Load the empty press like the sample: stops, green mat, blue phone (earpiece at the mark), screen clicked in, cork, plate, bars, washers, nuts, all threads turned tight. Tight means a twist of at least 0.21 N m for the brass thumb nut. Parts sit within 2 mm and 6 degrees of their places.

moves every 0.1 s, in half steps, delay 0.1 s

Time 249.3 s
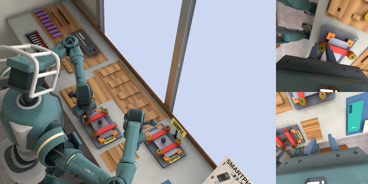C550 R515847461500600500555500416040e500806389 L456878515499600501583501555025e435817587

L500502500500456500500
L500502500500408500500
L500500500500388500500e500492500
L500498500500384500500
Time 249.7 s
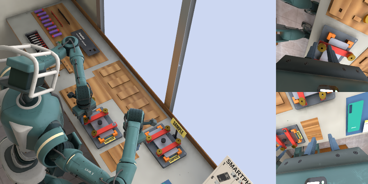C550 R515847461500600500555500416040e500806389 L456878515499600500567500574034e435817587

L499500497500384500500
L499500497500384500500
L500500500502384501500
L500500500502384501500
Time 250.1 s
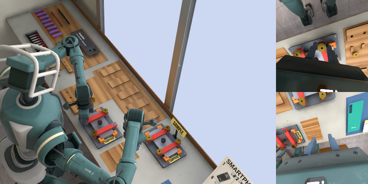C550 R515848461500600500555500416040e500805389 L456878515499600500485500599034e435817587

L501500498500384500500
L501500498500384500500e500494500
L502500501500384500500
L502500501502384501500
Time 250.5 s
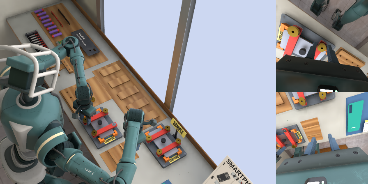C550 R515847461500600500555500416040e500805389 L456878515499600500414499551034e435817587

L500500500502384501500
L500500500500384500500
L500500500501384498500
L500500500500384500500
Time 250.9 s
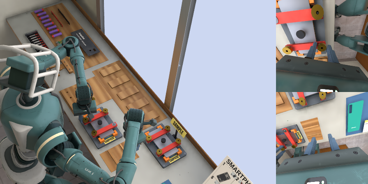C550 R515847461500600500555500416040e500805389 L456878515499600500406499466034e435817587

L500500500500384500500
L501500503502384501500e500494500
L502500501502384501500
L500500500500384500500
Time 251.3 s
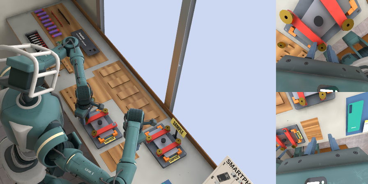C550 R515847461500600500555500416040e500805389 L456878515499600500467500406034e435817587

L500500500500384500500
L499500502501384498500
L500500500501384498500
L500500500500384500500e499496502
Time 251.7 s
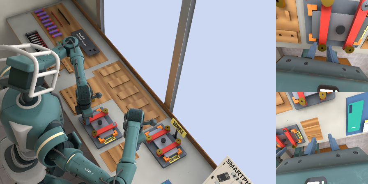C550 R515847461500600500555500416040e500805389 L456878515499600500552501415034e435818587

L500500500500384500500
L500500500500392500489
L498500499500430500500
L499500502500472500500
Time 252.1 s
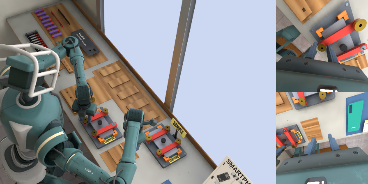C550 R515847461500600500555500416040e500805389 L456878515499600500599501484029e435818587

hold
hold
L500500500500500500496
hold
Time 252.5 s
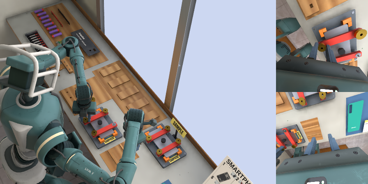C550 R515847461500600500555500416040e500805389 L456878516499600500600501497026e435818587

L498500499500508500500
L498500499500550500500
L498500499500594500500
L498500499500614500500
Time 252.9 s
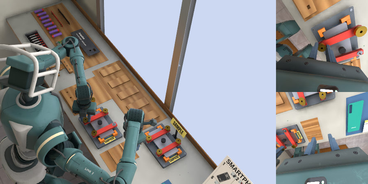C550 R515847461500600500555500416040e500805389 L456878516499600500598501481025e435818587

L498500499500618500500e501494498
L498500499500618500500
L498500499499618502500
L498500499499618502500
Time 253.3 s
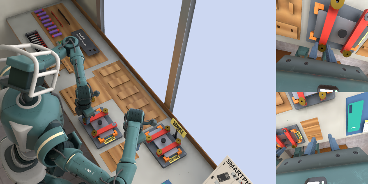C550 R515848461500600500555500416040e500805389 L456878515499600500549500413025e435818587

L498500499500618500500e502496497
L497500501500618500500
L497500501500616500500
L497500501500618500500
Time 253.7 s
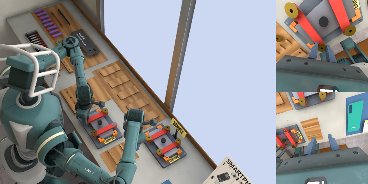C550 R515847461500600500555500416040e500805389 L456878515499600500463500407025e435817587

L497500501499618502500
L497500501499618502500e499494502
L496500502500616500500
L498502503500616500500
